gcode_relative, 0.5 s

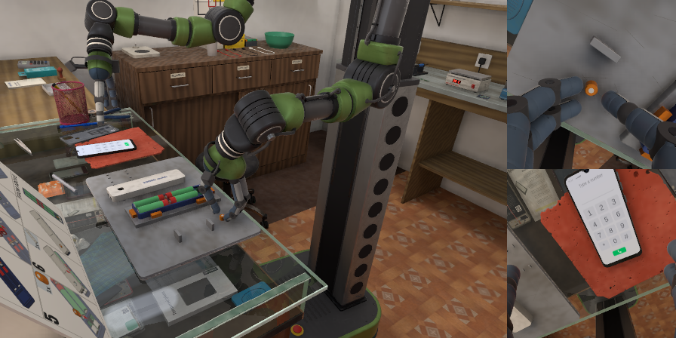R 673 -162 133, 3 1 -100, -29 -96 -2, 126, tips 0 -75 146, 12 74 147, -12 74 147. L 504 258 29, 1 0 -100, 61 -79 0, 17, tips 0 18 145, 12 -16 146, -12 -16 147. Base. Camera 762 871 488, -41 -78 -47, -89 45 5

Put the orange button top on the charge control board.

T1 G91 G1 X-0.7 Y-0.1 Z0.4
T2 G91 G1 X-1.6 Y-0.1 Z-0.6 A-0.1 B0.1 C0.0 S16.9
